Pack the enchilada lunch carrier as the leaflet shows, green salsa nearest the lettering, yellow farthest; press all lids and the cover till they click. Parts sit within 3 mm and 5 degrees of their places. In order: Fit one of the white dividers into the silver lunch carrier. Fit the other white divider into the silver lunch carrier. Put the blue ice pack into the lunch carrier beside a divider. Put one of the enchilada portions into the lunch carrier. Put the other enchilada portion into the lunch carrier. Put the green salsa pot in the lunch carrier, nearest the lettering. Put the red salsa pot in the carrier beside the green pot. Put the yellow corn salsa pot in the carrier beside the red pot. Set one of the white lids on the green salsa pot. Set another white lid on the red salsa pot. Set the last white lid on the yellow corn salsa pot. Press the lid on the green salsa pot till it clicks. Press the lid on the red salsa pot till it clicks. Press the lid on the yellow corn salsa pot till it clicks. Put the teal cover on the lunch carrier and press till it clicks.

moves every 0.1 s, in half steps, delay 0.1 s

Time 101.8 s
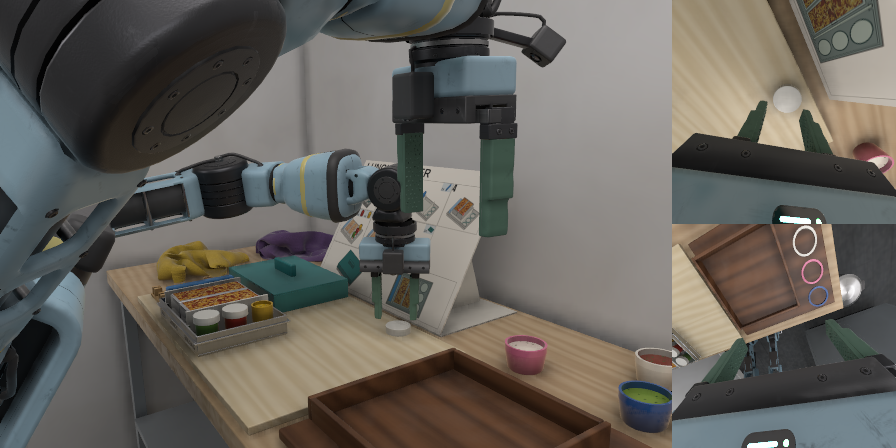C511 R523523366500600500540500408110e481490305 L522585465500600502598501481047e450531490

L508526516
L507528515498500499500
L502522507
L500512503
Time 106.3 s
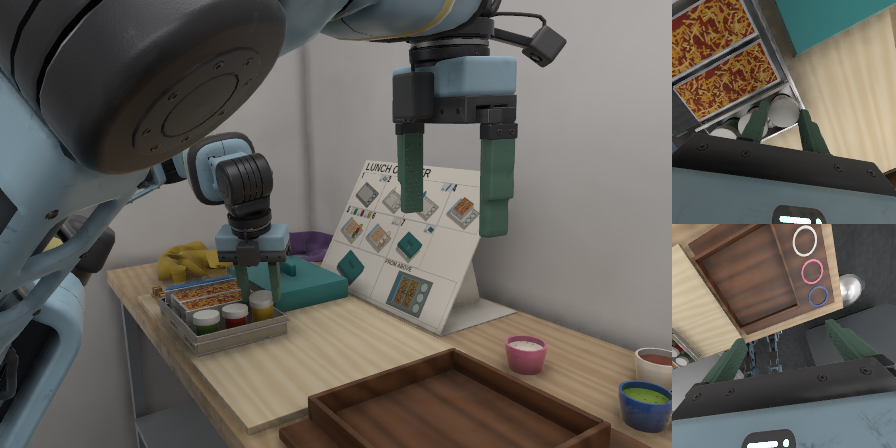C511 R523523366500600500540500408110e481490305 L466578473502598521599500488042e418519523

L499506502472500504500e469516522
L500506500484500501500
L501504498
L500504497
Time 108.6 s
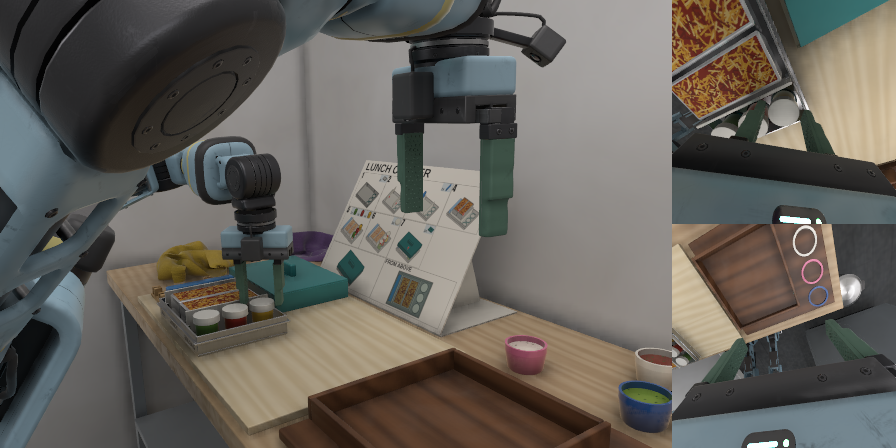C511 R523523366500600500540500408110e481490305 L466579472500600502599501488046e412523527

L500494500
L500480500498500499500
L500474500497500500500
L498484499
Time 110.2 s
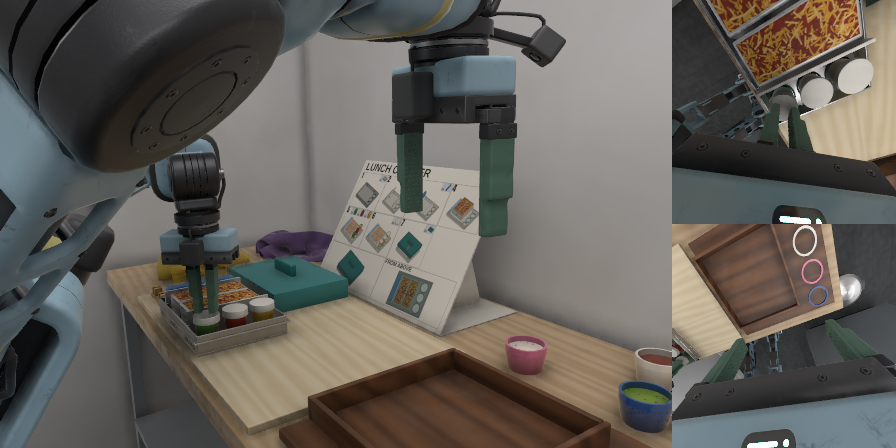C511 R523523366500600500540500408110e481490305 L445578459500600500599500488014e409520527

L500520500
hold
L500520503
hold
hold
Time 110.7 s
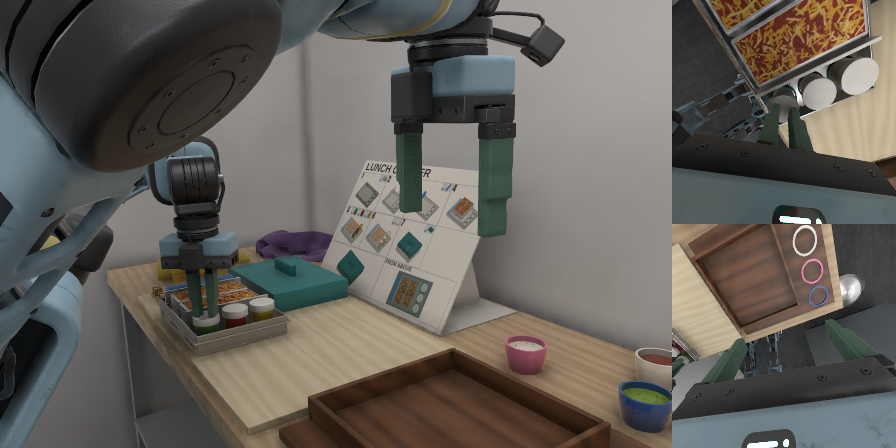C511 R523523366500600500540500408110e481490305 L445579459500600500599500489014e410521527

L508496506
L519478511
L543478526
L557494537
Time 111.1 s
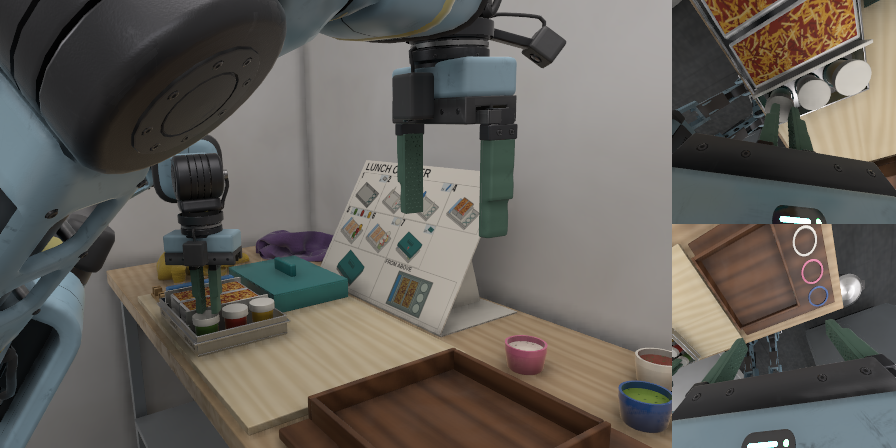C511 R524524366500600500540500408110e481490305 L447577460499600500599501488014e409520527

L541514528
L518524513e503506500
L505524504
L500520500
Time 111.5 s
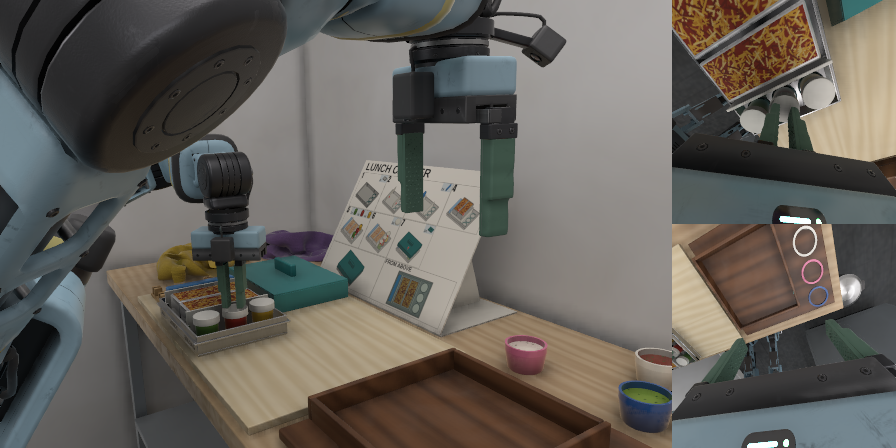C511 R524523366500600500540500408110e481490305 L455578466499600500599501488014e410522528

L500520500502500501500
hold
hold
hold
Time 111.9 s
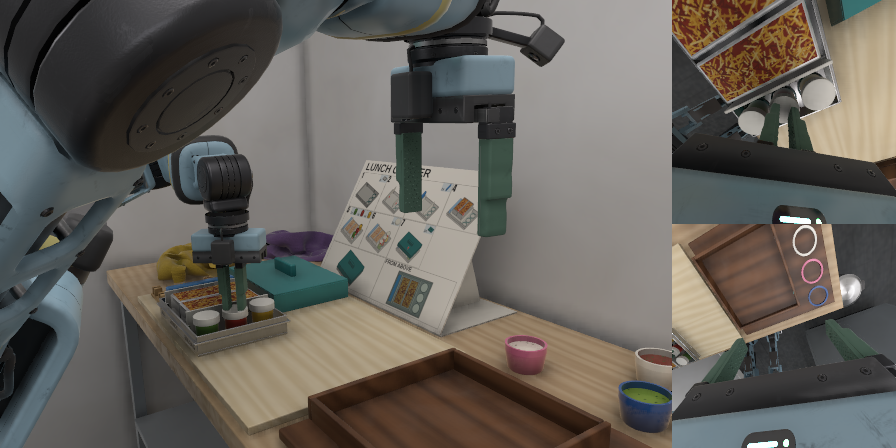C511 R523523366500600500540500408110e481490305 L455579465500600501599500488014e410522528

L508496506
L519478511
L541478525
L556494536
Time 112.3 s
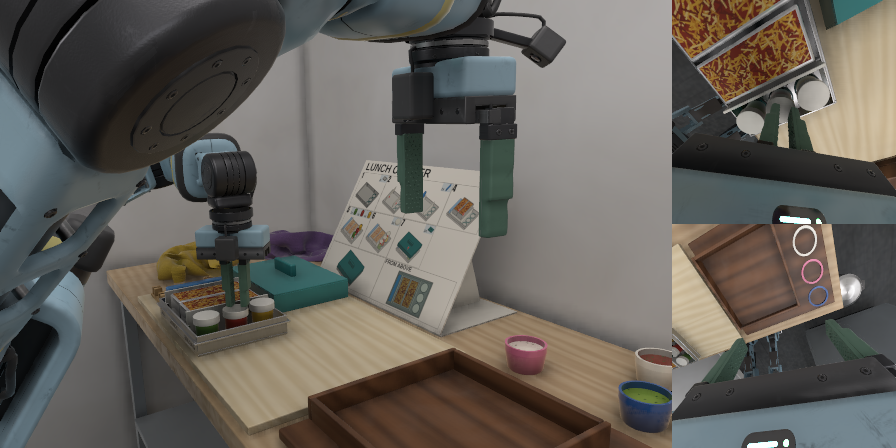C511 R524524366500600500540500408110e481490305 L457577467499600501599501488014e410521527

L541512528
L518524513
L505524504
L499520502
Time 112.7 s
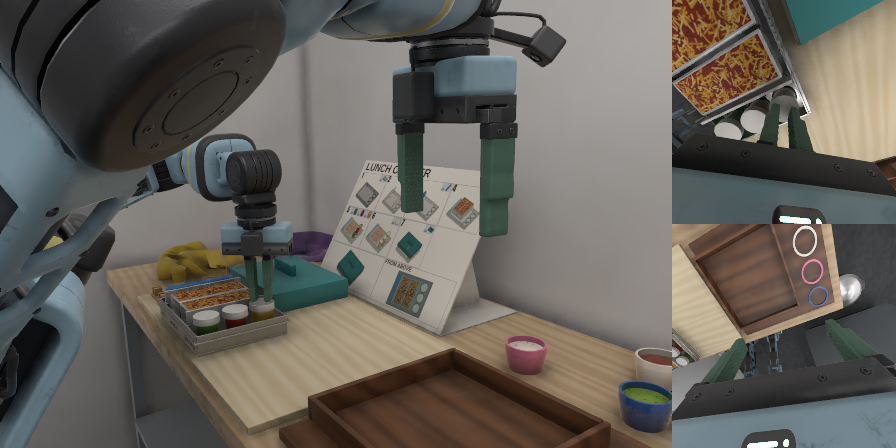C511 R524523366500600500540500408110e481490305 L466578472499600500599501488014e412524527

L499520502
hold
hold
hold
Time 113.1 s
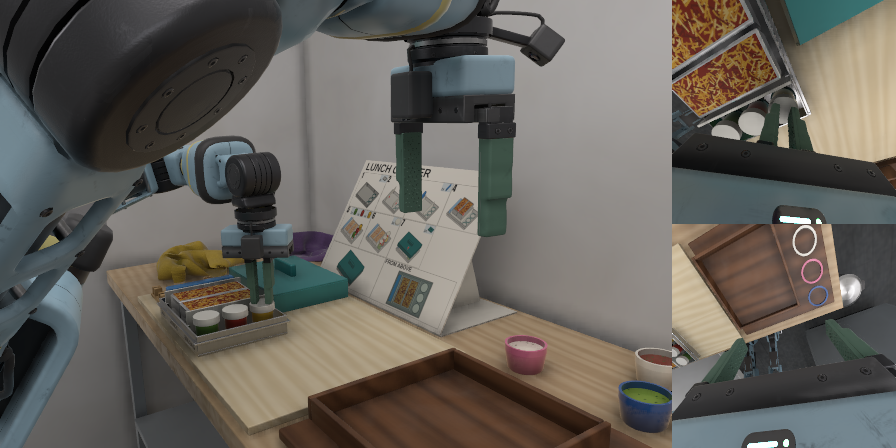C511 R523523366500600500540500408110e481490305 L466579472500600500599500488014e412524527

L499506502
L499494502e500490497
L499484502
L498478499
L498486499
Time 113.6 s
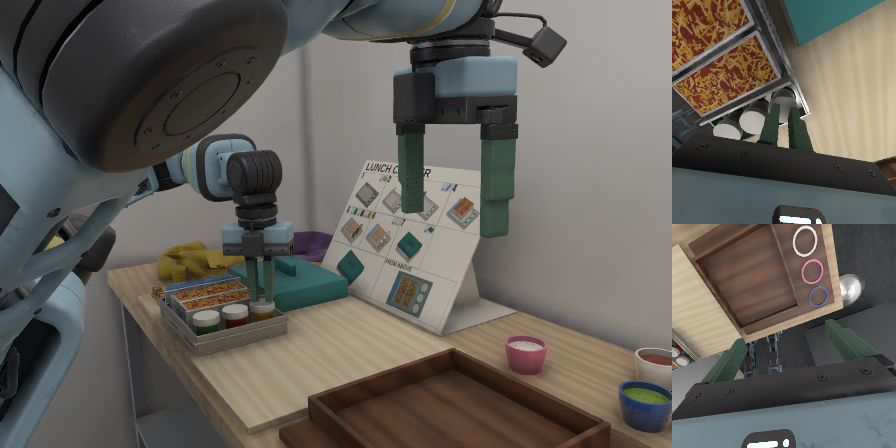C511 R524524366500600500540500408110e481490305 L466577472499600500599501488014e412523527

hold
hold
L498498523500508500540
L497496548500518500540
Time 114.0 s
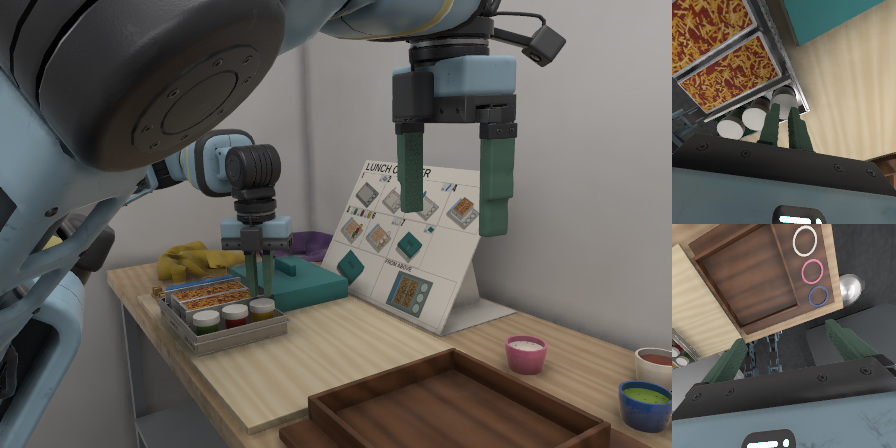C511 R523523366500600500540500408110e481490305 L466575472499600501599501488014e412522527

L497494562500526500540
L497494565500530500540
L497496562500532500540
L496496559502532501536
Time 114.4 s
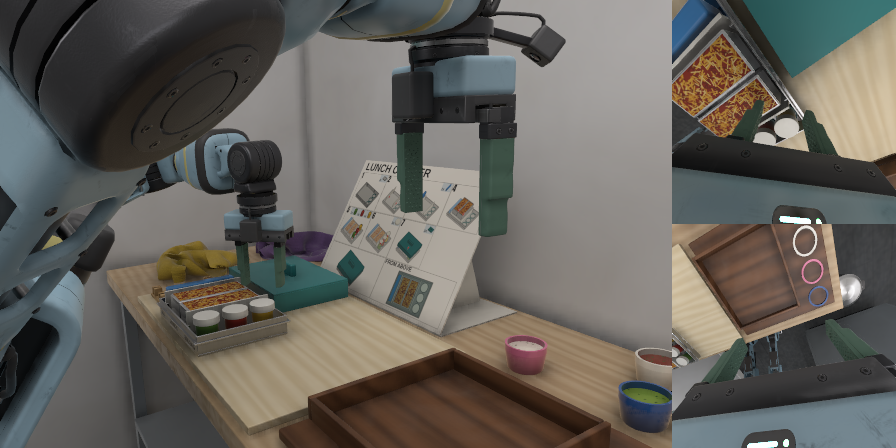C511 R523523366500600500540500408110e481490305 L465574484500600500596500470062e404525531

L496496556502532501500e470504510
L497496555500534500500e471502509
L497496555500534500500
L497496555502532501500
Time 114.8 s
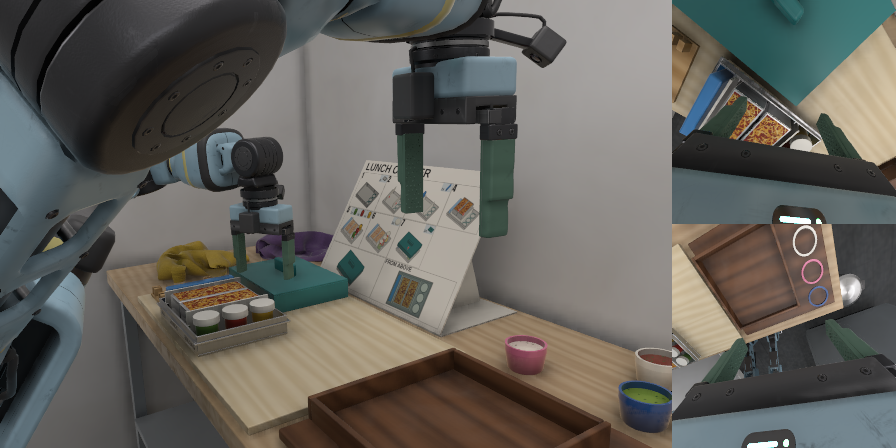C511 R523523366500600500540500408110e481490305 L464573497500600500585500447098e397526534

L497496555502532501500
L497496558502534501500
L495496564500532500500
L494494565500530500500
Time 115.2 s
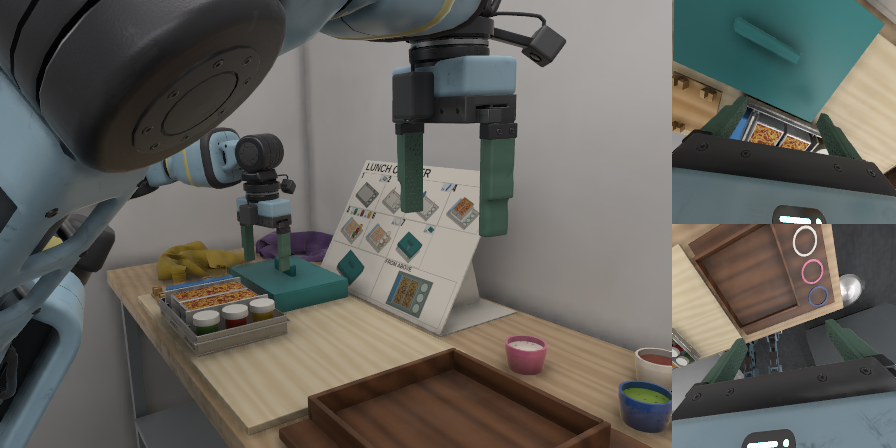C511 R523523366500600500540500408110e481490305 L464572509499600501569501428098e392528535

L495494558502526501500
L497496545502518501500
L499498524500510500500
hold
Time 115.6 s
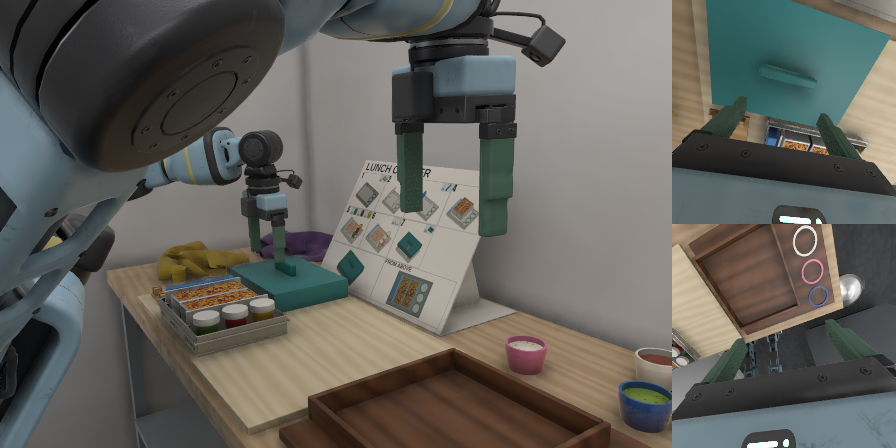C511 R523523366500600500540500408110e481490305 L463571522499600501554501416098e388530536

hold
hold
hold
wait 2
L520510510e515494496
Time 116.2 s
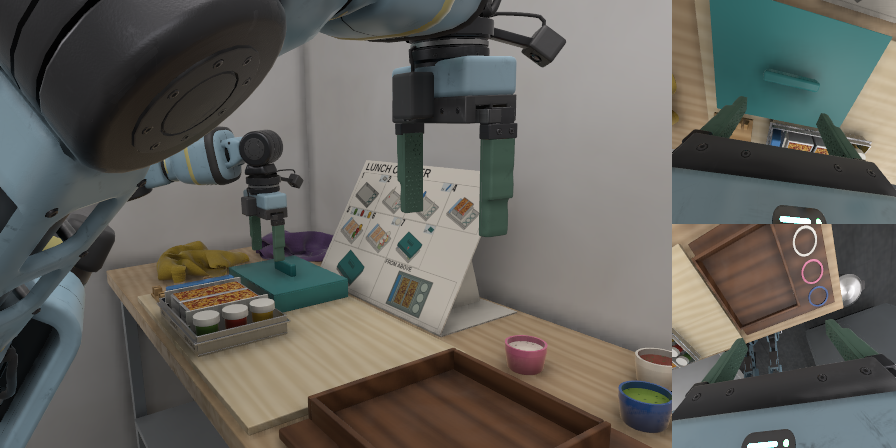C511 R523523366500600500540500408110e481490305 L463571523499600501553501415098e388530536

L537518520
L537530520
L530540517500498500500
L516540509
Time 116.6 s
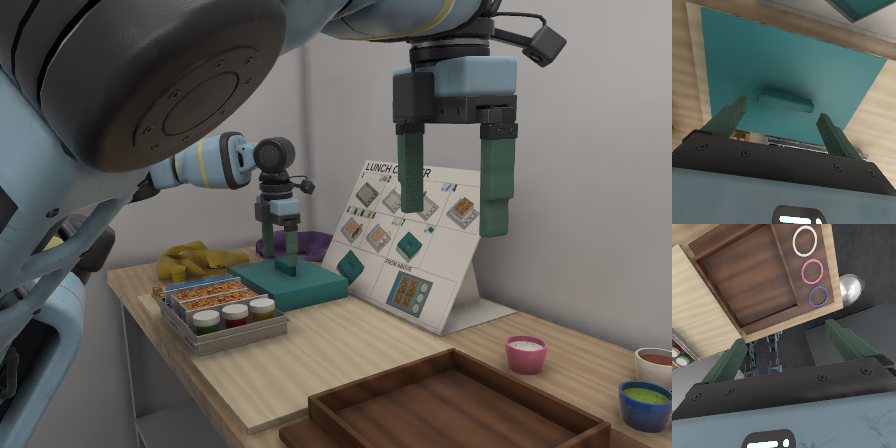C511 R524523366500600500540500408110e481490305 L469576526499600500553501415098e393530535

L505532504498500499500
L500518500
hold
hold
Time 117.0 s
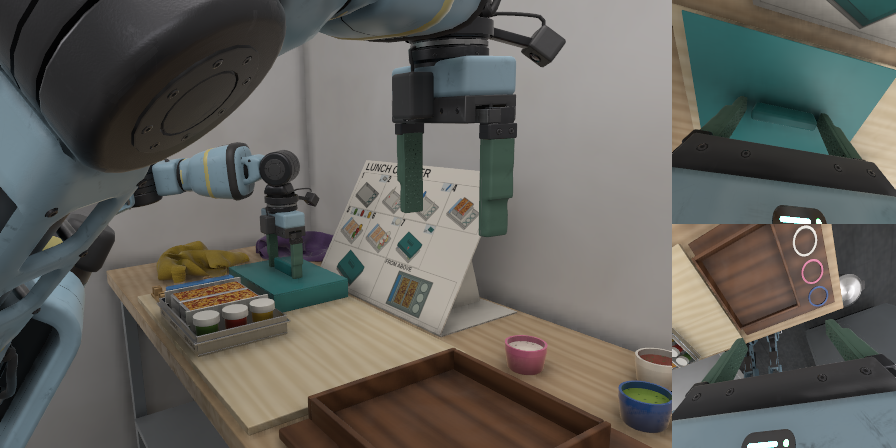C511 R523523366500600500540500408110e481490305 L471582527499600499553500415098e394533535

L500500500500500500475
hold
hold
hold
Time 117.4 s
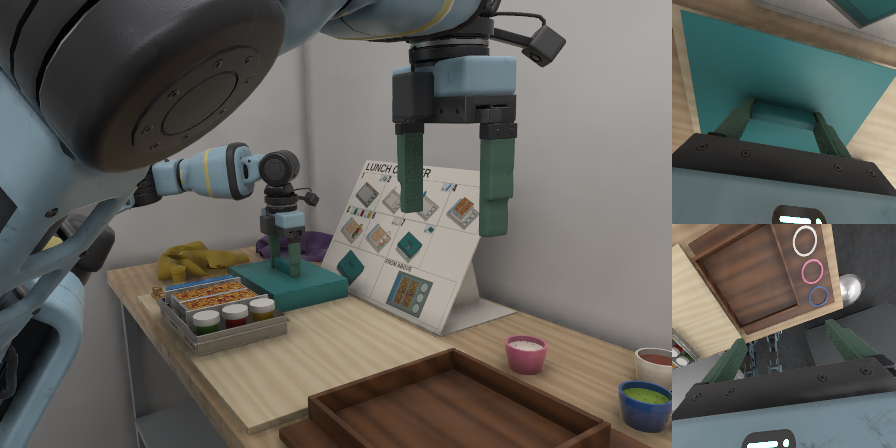C511 R523523366500600500540500408110e481490305 L471582527500600499553500415080e394533535

L500496500
L500478500500500500491
L500452497
L491432481
L482424464e492468497
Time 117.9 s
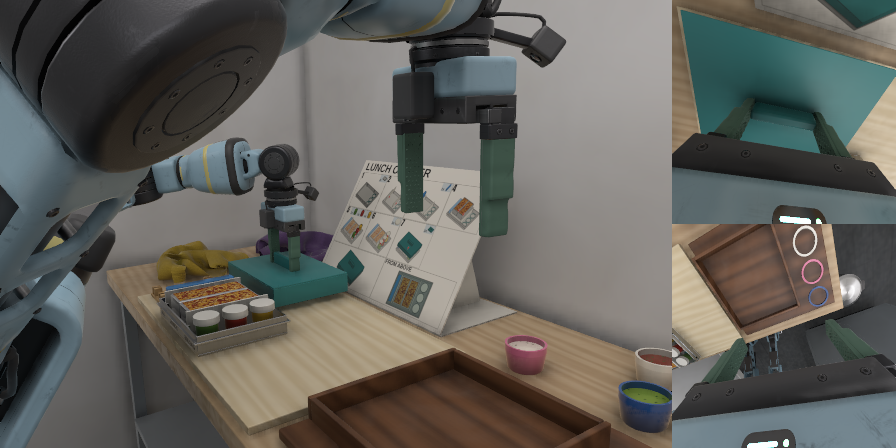C511 R524523366500600500540500408110e481490305 L471577527500600499553500415079e395531535

L468440442503500500500e484468498
L457464424
L452484417503500500500
L453492416
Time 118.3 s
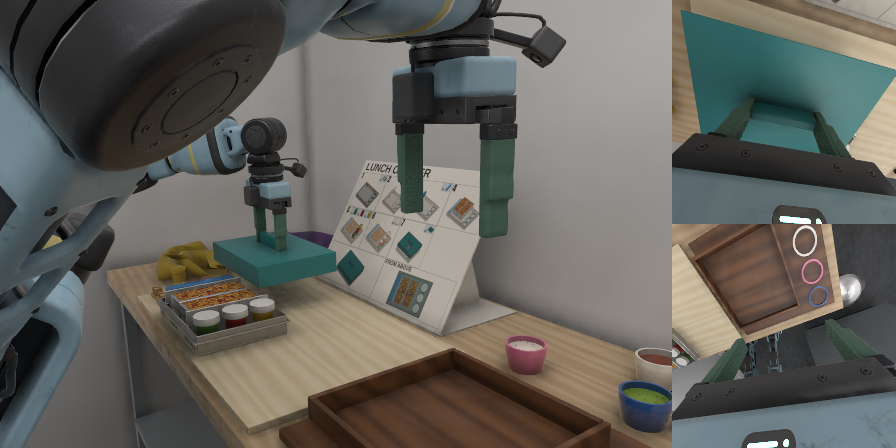C511 R523524366500600500540500408110e481490305 L464565515500600501553501415079e391526535

L452498413500500500500
L452498413501500498500
L452498413e501484496
L454500417500500500500
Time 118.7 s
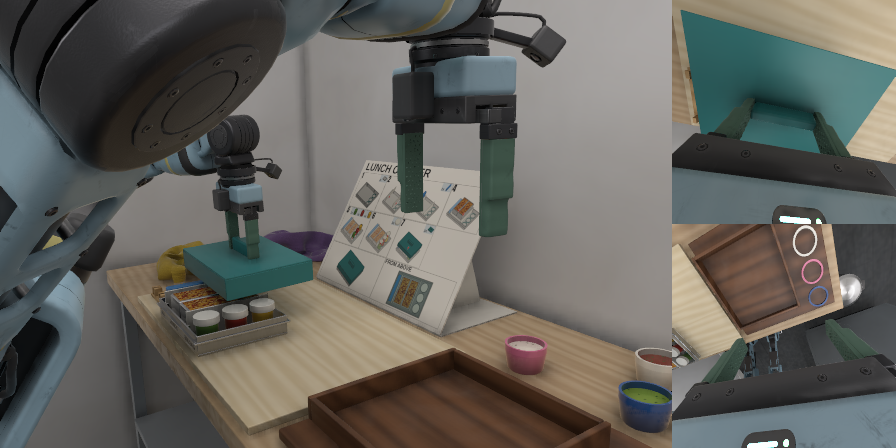C511 R523523366500600500540500408110e481490305 L453564496501600504553503415079e389525535

L463506436
L476510455500500500500
L489508477
hold
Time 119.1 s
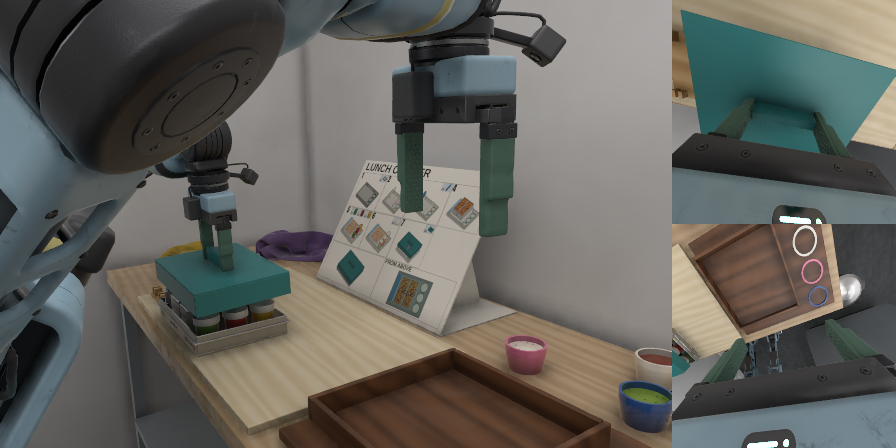C511 R523523366500600500540500408110e481490305 L445565482501600505554503416079e391522534

hold
hold
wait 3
L498502499
L498506499
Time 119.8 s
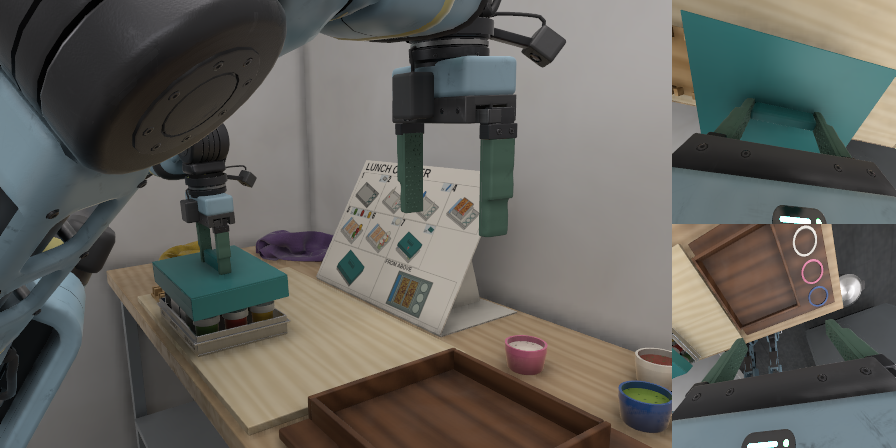C511 R523523366500600500540500408110e481490305 L445565482501600504553503416079e391522534

L500508500
L500510500
L498510499
L498510499
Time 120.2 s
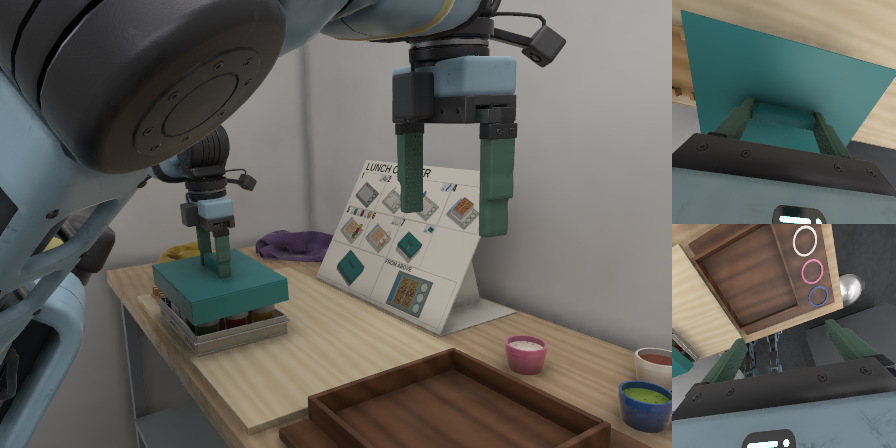C511 R523523366500600500540500408110e481490305 L445567482501600504553503416079e391523534

L501510498
L501510498
L498510499
L498510499
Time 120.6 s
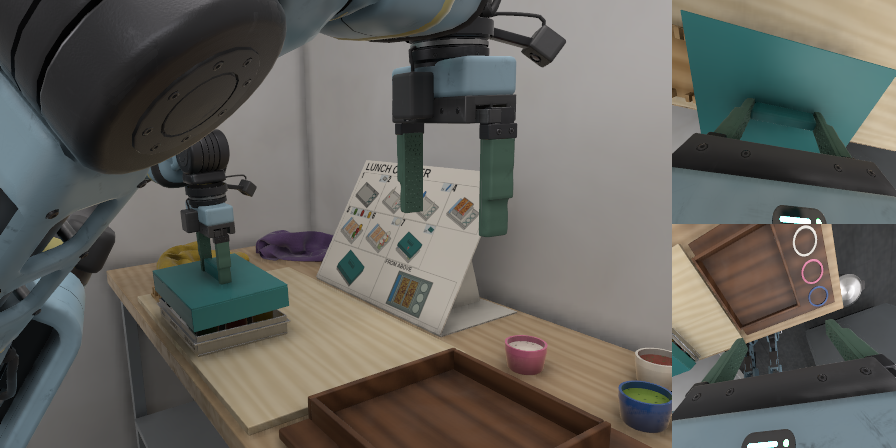C511 R523523366500600500540500408110e481490305 L445570481501600504553503416079e391524534

L500510497
L500510497
L500510497
L500506503
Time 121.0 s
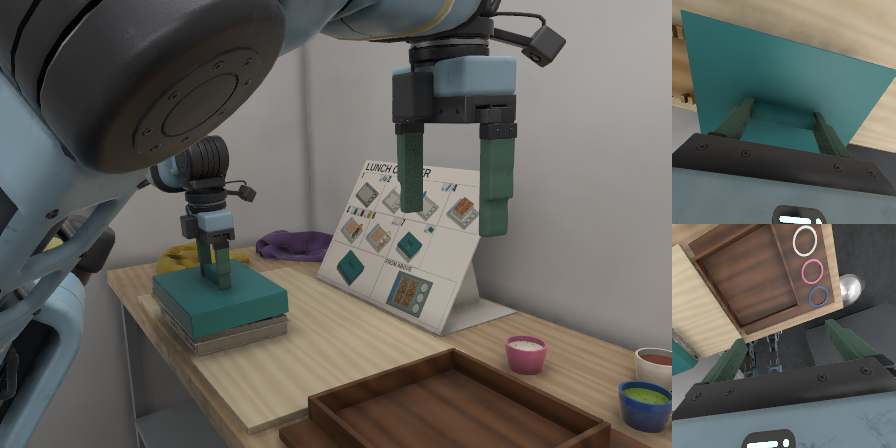C511 R523523366500600500540500408110e481490305 L444572481501600504553503416079e391525535

L501502508
L502500511
L502502507
L500506503500498500500
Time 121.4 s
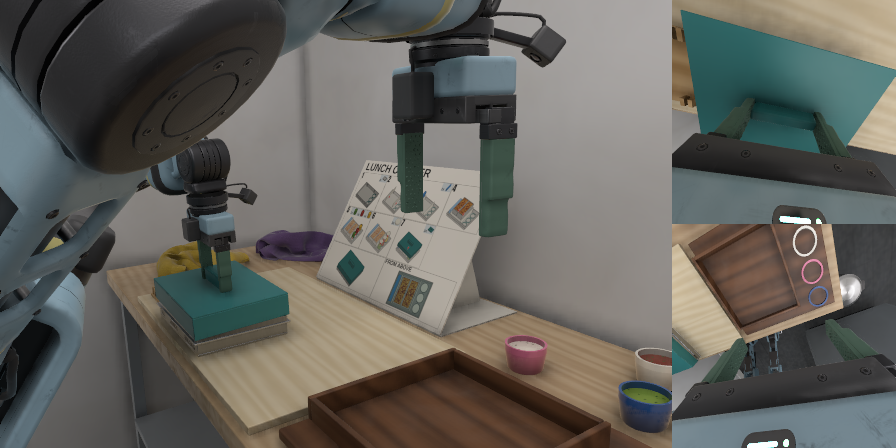C511 R523523366500600500540500408110e481490305 L445573482501600504553503415079e390526535

L500506503499498502500
L502506501497498500500
L500504500497498500500
L500504500499498502500
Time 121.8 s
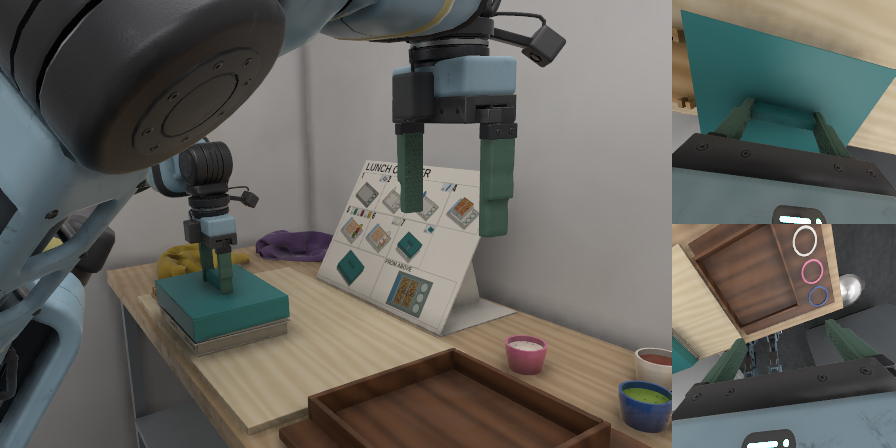C511 R523523366500600500540500408110e481490305 L445575482500600502553502415079e390527535

L501502498499498502500
hold
hold
L500506500
L498514499
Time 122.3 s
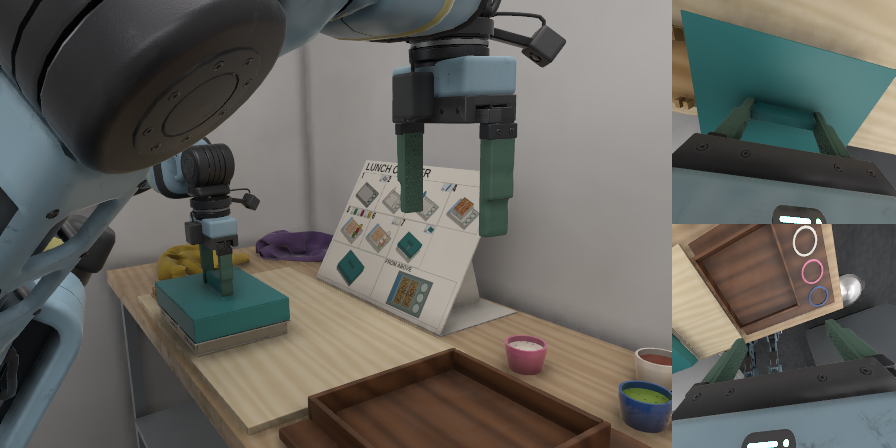C511 R523523366500600500540500408110e481490305 L445575482499600501554501416079e390527535

L498520499
L498524499e500500500
L498526499
hold
